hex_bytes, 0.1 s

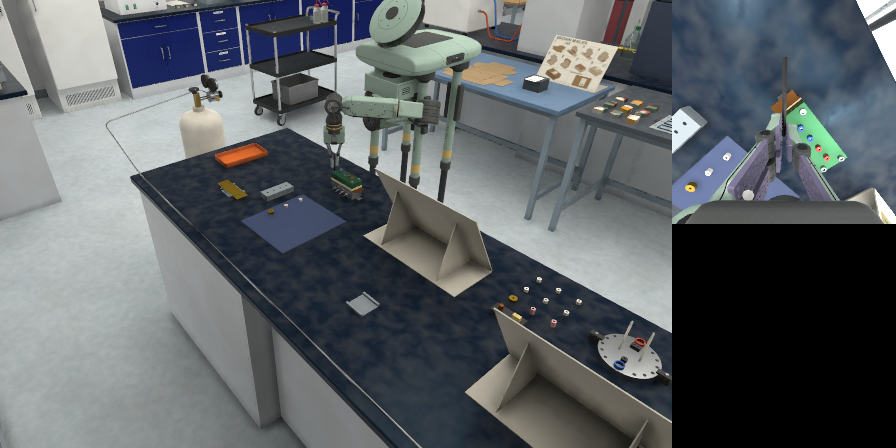R -8 907 1791, 1 100 0, 100 -1 -1, 4. Base. Camera 1027, 0 56 83, 100 0 0

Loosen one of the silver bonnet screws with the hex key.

8057EB7FF7FE80E54FFFF800800800
